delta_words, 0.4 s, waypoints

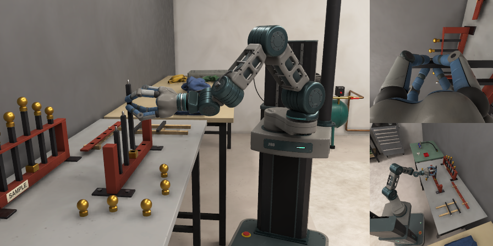R -184 220 1110, -99 1 15, -9 71 -70, 18, tips 0 -18 156, 18 0 156, 0 19 156, -19 0 156. Base. Camera 452, -1 26 97, 100 3 0

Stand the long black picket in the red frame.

R down 10 away 1 ccw 1 close 15t501524486i462502472m503462471r538502472 B500500500
